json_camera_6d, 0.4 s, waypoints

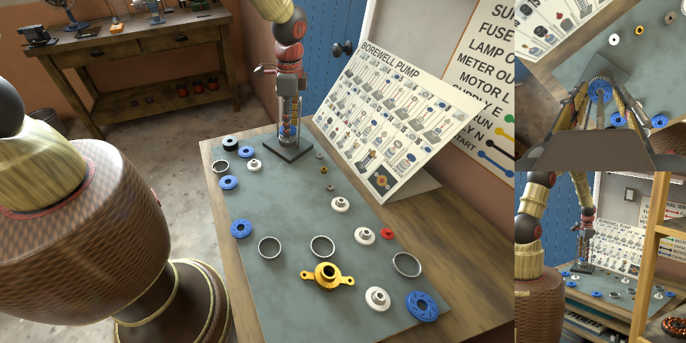R 96 -142 761, 8 69 72, -25 72 -65, 52. Base. Camera 555, -8 -69 -72
{"arm": {"position": [0.096, -0.142, 0.761], "rotation": [0.965, 0.124, -0.230, -0.247, 0.716, -0.653], "gripper": 0.052}, "base": [0.000, 0.000, 0.000]}

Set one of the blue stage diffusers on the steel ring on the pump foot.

{"arm": {"position": [0.096, -0.138, 0.764], "rotation": [0.965, 0.124, -0.229, -0.247, 0.715, -0.654], "gripper": 0.065}, "base": [0.000, 0.000, 0.000]}
